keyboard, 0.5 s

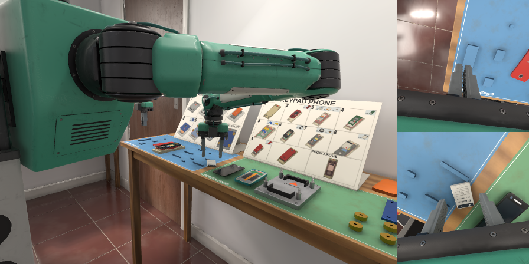R 59 261 825, 0 100 0, 100 0 -5, 54. L -293 216 1206, 0 100 -1, 73 -1 -69, 3. Base. Camera 305, 1 21 98, 100 -3 0

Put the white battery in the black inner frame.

R> f10 s2 i4 q2 x8 L> z3
